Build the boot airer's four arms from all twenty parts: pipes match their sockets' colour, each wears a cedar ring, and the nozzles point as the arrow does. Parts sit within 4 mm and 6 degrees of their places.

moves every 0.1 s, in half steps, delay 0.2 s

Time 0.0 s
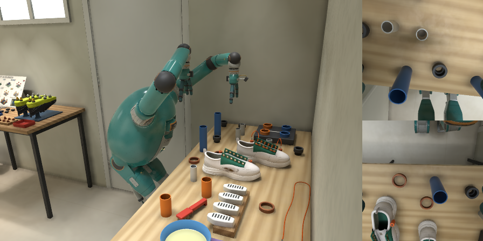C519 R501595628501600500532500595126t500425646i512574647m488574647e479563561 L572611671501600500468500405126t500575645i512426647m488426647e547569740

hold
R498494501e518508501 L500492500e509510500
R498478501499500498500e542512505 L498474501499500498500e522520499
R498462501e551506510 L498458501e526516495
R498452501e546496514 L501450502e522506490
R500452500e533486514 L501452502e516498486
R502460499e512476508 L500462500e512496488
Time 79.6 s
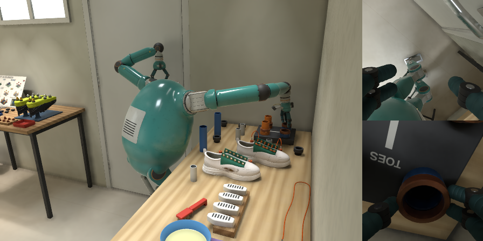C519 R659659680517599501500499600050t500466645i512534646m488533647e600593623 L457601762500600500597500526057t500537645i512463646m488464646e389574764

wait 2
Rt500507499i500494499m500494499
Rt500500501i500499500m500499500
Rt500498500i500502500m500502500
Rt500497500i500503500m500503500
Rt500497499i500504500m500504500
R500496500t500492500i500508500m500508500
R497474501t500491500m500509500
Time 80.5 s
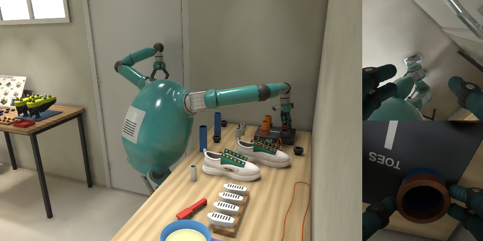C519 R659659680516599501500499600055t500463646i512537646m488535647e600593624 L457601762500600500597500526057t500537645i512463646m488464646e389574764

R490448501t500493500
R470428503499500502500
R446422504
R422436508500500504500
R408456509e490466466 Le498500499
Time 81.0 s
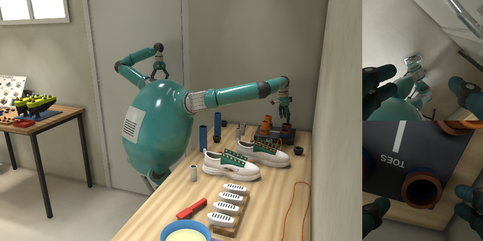C519 R654647681516599501500499600072t500455646i512544646m488544647e599589621 L457601762500600500597500526057t500537645i512463646m488464646e389574764

R398474510499500506500e490470470
R393486509499500506500
R393492509499500506500
R394490512500500507500
R394492512500500507500
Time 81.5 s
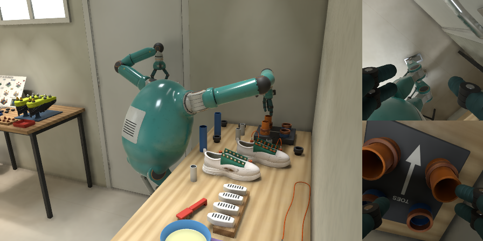C519 R627638683513599501500499600072t500454645i512544646m488544647e597580612 L457602762500600500597500526057t500537645i512463646m488464646e389574764

R392492511499500506500
R393492509499500506500e496484510
R394490512500500507500e496482514
R394490512500500507500e496482521
R392492511499500506500
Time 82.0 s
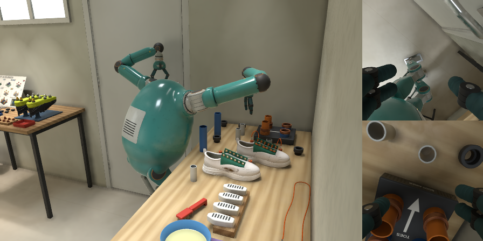C519 R598635687508600501500499600072t500454645i512544646m488544647e595577611 L457601762500600500597500526057t500537645i512463646m488464646e389574764

R394490512499500506500
R395492510499500506500
R398492510499500506500
R402490510499500506500
R419492509
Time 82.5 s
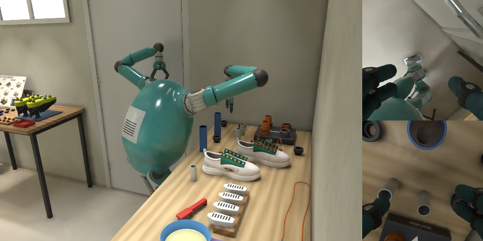C519 R571633690504600500500500600072t500454645i512544646m488544647e595573619 L457601762500600500597500526057t500537645i512463646m488464646e389574764

R442496507501500503500e491480530
R470498503e495488511
R493500500501500503500
hold
R502498501
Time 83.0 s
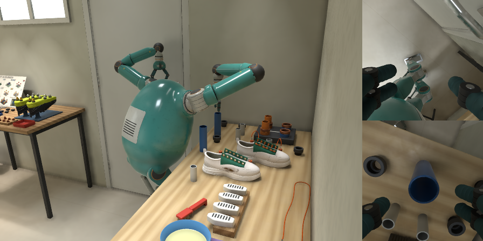C519 R552632692501600500500500600072t500454645i512544646m488544647e593568629 L457602762500600500597500525057t500537645i512463646m488464646e389574764

R500504500t500504500i500496500m500496500
R500524504t500511500i500495500m500490500
R500544507t500510500i500495500m500495500
R501554506t500505500i500495500m500495500
R502558501t500503500i500495500m500496500
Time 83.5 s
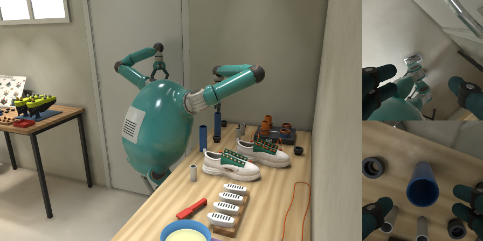C519 R552635692500600500500500600062t500460646i512541646m488539647e593570630 L457601762500600500597500526057t500537645i512463646m488464646e389574764

R501556498i500495500
R500546500t500504500i500498500
R500526500t500501500i500498500
R500508500
Rt500499500
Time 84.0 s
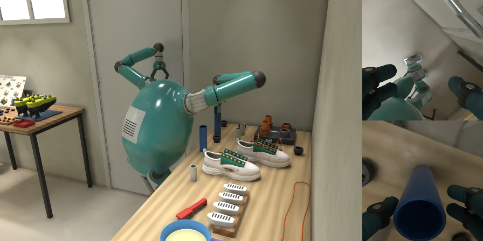C519 R552648693500600500500500600053t500465646i512535646m488535647e596577633 L457601762500600500597500526057t500537645i512463646m488464646e389574764

R500500500
Rt500504500i500496500m500496500
Rt500505500i500495500m500495500
Rt500505500m500495500
Rt500505500i500495500m500495500
Rt500505500i500495500m500495500
Rt500505500i500495500m500495500
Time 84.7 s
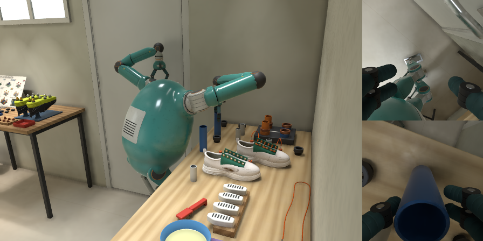C519 R552649693500600500500500600044t500469646i512531646m488530647e596578633 L457601762500600500597500526057t500537645i512463646m488464646e389574764

Rt500501500i500501500m500495500
Rt500502500i500499500m500499500
R501496498t500507498i500495499m500496499
R507476497t500512496i500491498m500493498e496482488
R519454493t500511497e492470474
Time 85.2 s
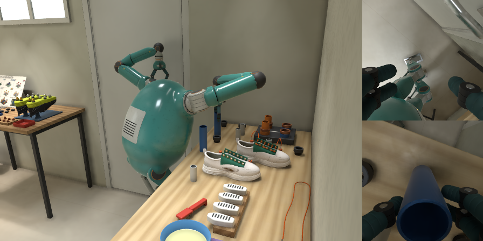C519 R552649693500600500500500600039t500472646i512529647m488526647e596578633 L457601762500600500597500526057t500537645i512463646m488464646e389574764

R545440483m500492498
R568438474t500510497i500490498
R580440469t500512497m500491498
R584440470t500513496i500489497m500490497
R585442468t500514496i500488497
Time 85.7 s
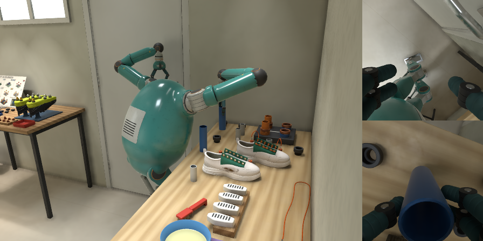C519 R561637689500600500500500600036t500474645i512528647m488526647e595573622 L457602762500600500597500526057t500537645i512463646m488464646e389574764

R586446466m500490497
R589452466
R592458465
R595462464e490498466
R596466465e491496476
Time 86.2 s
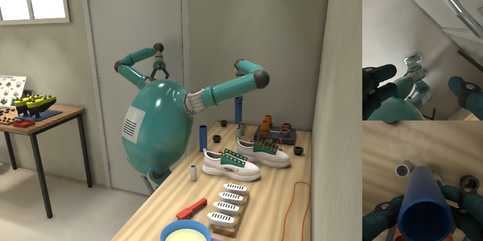C519 R585622680500600500501500600036t500474645i512528647m488525646e593572606 L457601762500600500597500526057t500537645i512463646m488464646e389574764

R597472464
R597480464
R600490463501500498500
R601496461
R600504463
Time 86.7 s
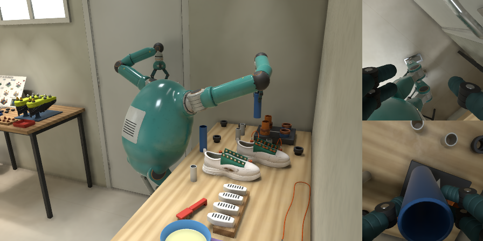C519 R612614669500600500501500600036t500474645i512528647m488525646e591573600 L457601762500600500597500526057t500537645i512463646m488464646e389574764

R599516465e507506516
R594530466
R584540470
R560544478
R538538488
